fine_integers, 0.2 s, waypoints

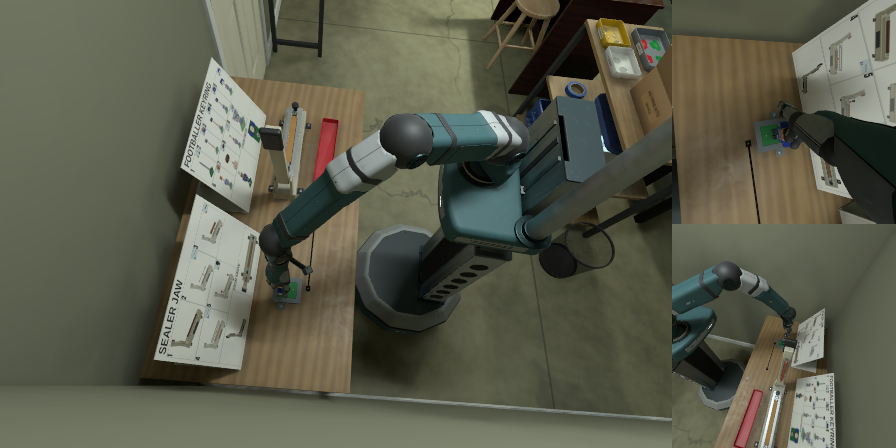R 509 298 975, -43 -41 -80, 58 55 -60, 0, tips 64 96 80, 22 81 105, 6 83 111. Base. Camera 422 592 1987, -1 -41 -91, -99 -15 7
50934,29838,97531,-10947,-25411,8438,0,6439,9553,7958,2222,8117,10488,621,8347,11117,0,0,0

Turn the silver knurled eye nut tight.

51078,29676,97512,-10490,-25615,8636,0,6436,9550,7962,2144,7919,10482,719,8641,11126,1,1,2
